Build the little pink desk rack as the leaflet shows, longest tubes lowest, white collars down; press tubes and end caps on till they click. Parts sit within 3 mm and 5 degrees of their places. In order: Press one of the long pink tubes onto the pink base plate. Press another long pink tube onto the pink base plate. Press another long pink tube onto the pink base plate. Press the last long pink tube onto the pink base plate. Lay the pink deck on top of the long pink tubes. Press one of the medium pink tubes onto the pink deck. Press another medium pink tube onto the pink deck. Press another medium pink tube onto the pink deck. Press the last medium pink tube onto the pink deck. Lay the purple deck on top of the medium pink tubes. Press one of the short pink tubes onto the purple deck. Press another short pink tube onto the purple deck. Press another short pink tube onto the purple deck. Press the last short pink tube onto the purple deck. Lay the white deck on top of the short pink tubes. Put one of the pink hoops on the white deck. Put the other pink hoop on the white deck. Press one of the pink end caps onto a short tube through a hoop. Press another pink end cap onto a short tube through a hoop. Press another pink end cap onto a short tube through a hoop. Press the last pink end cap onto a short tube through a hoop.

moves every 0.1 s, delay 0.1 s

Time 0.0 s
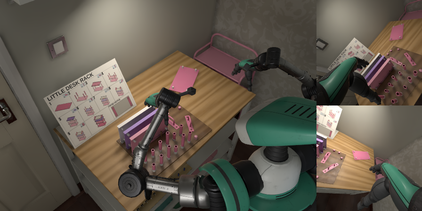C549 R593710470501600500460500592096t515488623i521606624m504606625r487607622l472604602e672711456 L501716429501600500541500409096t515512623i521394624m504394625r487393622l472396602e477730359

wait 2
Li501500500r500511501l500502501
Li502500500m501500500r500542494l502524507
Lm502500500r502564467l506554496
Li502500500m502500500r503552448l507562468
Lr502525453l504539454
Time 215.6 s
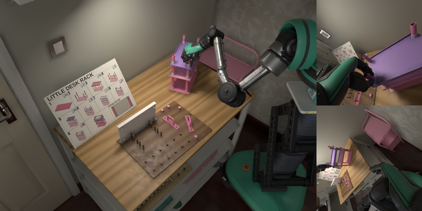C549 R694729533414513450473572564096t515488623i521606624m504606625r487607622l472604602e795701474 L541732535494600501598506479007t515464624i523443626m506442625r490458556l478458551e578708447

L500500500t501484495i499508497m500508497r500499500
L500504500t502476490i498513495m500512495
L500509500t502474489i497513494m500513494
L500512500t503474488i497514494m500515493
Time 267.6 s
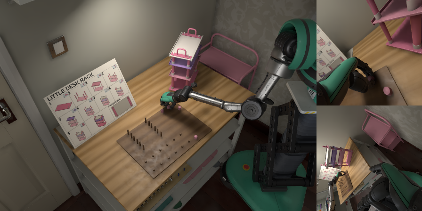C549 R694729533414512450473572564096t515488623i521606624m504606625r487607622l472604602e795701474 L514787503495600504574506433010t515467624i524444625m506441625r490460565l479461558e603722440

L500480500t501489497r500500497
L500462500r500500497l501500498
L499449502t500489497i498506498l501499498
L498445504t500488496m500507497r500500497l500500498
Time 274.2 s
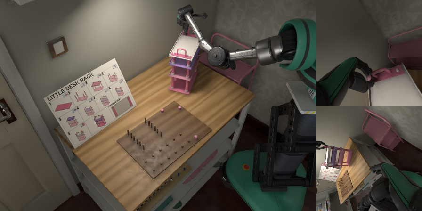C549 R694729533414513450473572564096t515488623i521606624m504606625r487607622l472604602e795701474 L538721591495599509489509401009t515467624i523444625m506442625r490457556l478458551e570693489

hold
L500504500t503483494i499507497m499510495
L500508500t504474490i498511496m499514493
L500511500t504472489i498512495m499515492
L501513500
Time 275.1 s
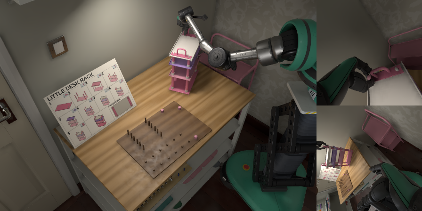C549 R695729533414512450473572564096t515488623i521606624m504606625r487607622l472604602e795701474 L538722591495599510489510401007t515465624i524445625m505443625r490457556l478458551e570693489

L500495501
hold
L500497500t502476490i497510496m500512494
Lt503474489i497511495m500513493
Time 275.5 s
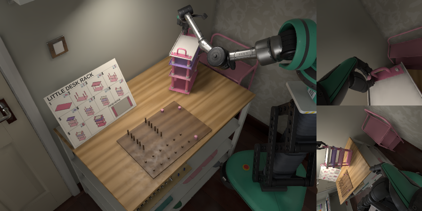C549 R694729533414513450473572564096t515488623i521606624m504606625r487607622l472604602e795701474 L538721591495599509489508401007t515466624i524445625m505443625r490457556l478458551e570693489

hold
hold
L500502500
L500504500t502480492i497509496m501510495
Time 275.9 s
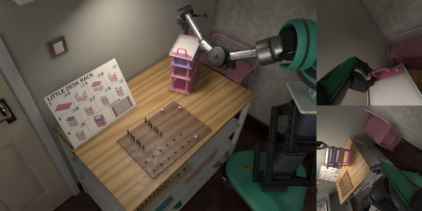C549 R694729533414513450473572564096t515488623i521606624m504606625r487607622l472604602e795701474 L538721591495599509489509401006t515465624i524445625m504443625r490457556l478458551e570693489

Lt500493498i499503499m501504499
Lt500501500i500499500m500499500
Lt500501500
Lt500501500i500498500m499499499
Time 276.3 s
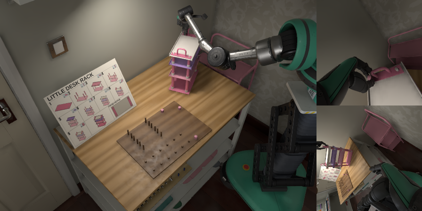C549 R694729533414513450473572564096t515488623i521606624m504606625r487607622l472604602e795701474 L538722591495599509489509401011t515468624i524443625m504441625r490457556l478458551e570693489

Lt500502500i500498500m499498500
Lt500505500i500493500m500494500r500501501l500501501
Lt500507500i500492500m501492500r500501502
Lt500504500m502495500r500502506l500501504
Lt500501500r500501504
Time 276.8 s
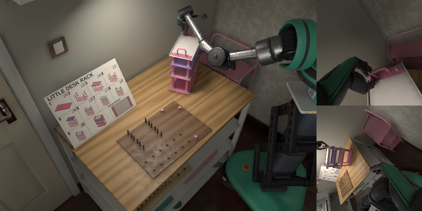C549 R694729533414512450473572564096t515488623i521606624m504606625r487607622l472604602e795701474 L538722591495599509489509401023t515473624i524436625m505434625r490458557l478459552e570693489

L500497500t500501500i500497500m501498500l501501506
L499481498t500503500i499496500m501496500r500502503
L496465494500498500500r500502503l501501504
L488463480500492501500r500501503
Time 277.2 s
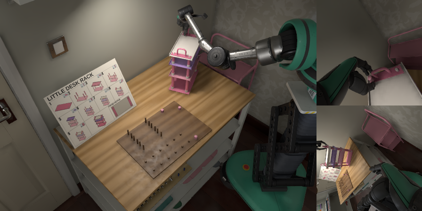C549 R694729533414512450473572564096t515488623i521606624m504606625r487607622l472604602e795701474 L537717590495599510489509401029t515475624i524431625m506431625r490460562l478461558e568691488

L481474466500486502500i500499500r500500502
L476486455500484503500e490506460
L474495451500485502500r500499502e496511461
L474503449499486501500
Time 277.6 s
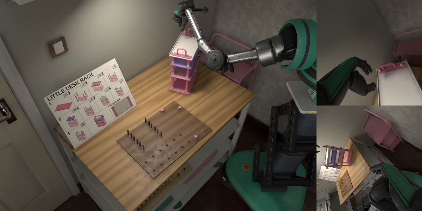C549 R694729533414512450473572564096t515488623i521606624m504606625r487607622l472604602e795701474 L530708576490599509507510401032t515476624i523430625m507430625r490461565l479461559e565693474

L475507449499486501500
L476511449499487501500
L477513449499488500500
L478516448499488500500
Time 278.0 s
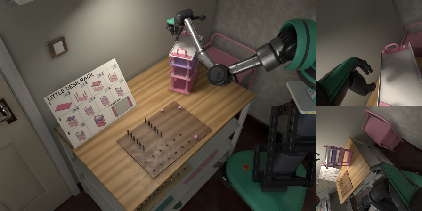C549 R694729533414512450473572564096t515488623i521606624m504606625r487607622l472604602e795701474 L520711556488599507525510404032t515476624i523430625m507430625r490460566l479461559e568700461

L479518448499487500500
L481521449498487499500
L483523450499488499500
L485526451499488499500
